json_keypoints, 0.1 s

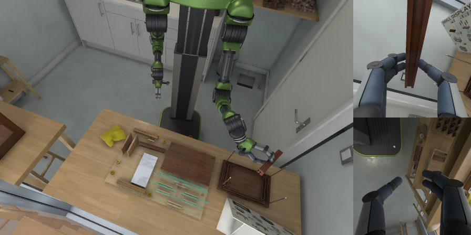R 148 -207 890, 31 4 -95, 94 13 31, 42, tips 0 -30 146, 12 29 146, -12 29 146. L 734 427 1240, 55 84 3, 22 -11 -97, 20, tips 0 18 144, 12 -19 146, -12 -19 146. Base. Camera 1098 -7 2038, -55 -2 -83, -13 99 6
{"right": {"points": [111.4, -211.0, 1003.8, 119.4, -210.6, 880.1, 177.4, -202.7, 899.2], "thumb": [0.0, -29.9, 145.7], "index": [11.5, 28.7, 146.4], "middle": [-11.5, 28.7, 146.4]}, "left": {"points": [668.7, 327.1, 1236.0, 738.7, 425.4, 1220.6, 729.9, 429.6, 1259.2], "thumb": [0.0, 18.2, 144.0], "index": [11.5, -18.7, 145.9], "middle": [-11.5, -18.6, 146.1]}, "base": [0.0, 0.0, 0.000]}

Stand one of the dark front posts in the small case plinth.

{"right": {"points": [110.9, -212.2, 1003.5, 119.0, -211.2, 879.9, 176.8, -203.4, 899.0], "thumb": [0.0, -30.2, 145.8], "index": [11.5, 28.6, 146.5], "middle": [-11.5, 28.6, 146.5]}, "left": {"points": [668.2, 325.2, 1236.9, 736.5, 424.4, 1229.0, 731.0, 427.0, 1253.1], "thumb": [0.0, -4.9, 133.9], "index": [11.5, 2.8, 137.1], "middle": [-11.5, 4.1, 137.0]}, "base": [-14.2, 33.1, 0.082]}
